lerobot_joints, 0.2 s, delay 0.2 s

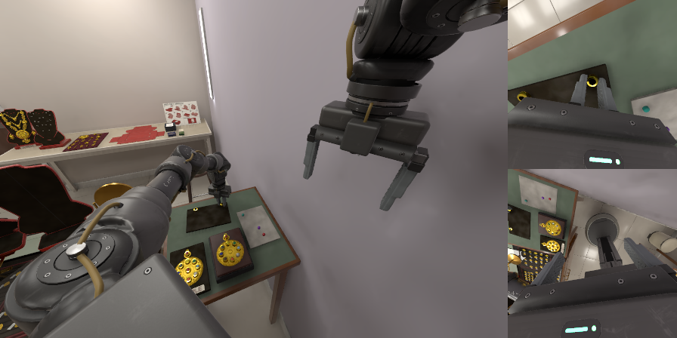R joints 158 -10 -117 90 -39 66 -154, 380 75 538, 0 0 -100, 0 -100 0, 110. L joints 80 47 -126 43 -53 25 -58, 535 617 24, 0 0 -100, 43 -90 0, 20. Torso joints 881. Base. Camera 119 56 716, 65 52 -56, 62 -78 0
{"right_j1.pos": 158.2, "right_j2.pos": -10.4, "right_j3.pos": -117.2, "right_j4.pos": 89.7, "right_j5.pos": -39.0, "right_j6.pos": 66.3, "right_j7.pos": -154.2, "right_grip.pos": 100, "left_j1.pos": 79.6, "left_j2.pos": 47.0, "left_j3.pos": -125.6, "left_j4.pos": 42.8, "left_j5.pos": -52.6, "left_j6.pos": 24.7, "left_j7.pos": -57.8, "left_grip.pos": 19, "t1.pos": 881.2, "forward.pos": 0.0, "left.pos": 0.0, "turn_left.pos": 0.0}

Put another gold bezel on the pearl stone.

{"right_j1.pos": 158.3, "right_j2.pos": -10.3, "right_j3.pos": -117.1, "right_j4.pos": 89.8, "right_j5.pos": -39.0, "right_j6.pos": 66.2, "right_j7.pos": -154.2, "right_grip.pos": 100, "left_j1.pos": 81.4, "left_j2.pos": 48.1, "left_j3.pos": -125.4, "left_j4.pos": 44.9, "left_j5.pos": -54.0, "left_j6.pos": 23.7, "left_j7.pos": -57.9, "left_grip.pos": 0, "t1.pos": 881.3, "forward.pos": -0.1, "left.pos": 0.0, "turn_left.pos": 0.0}
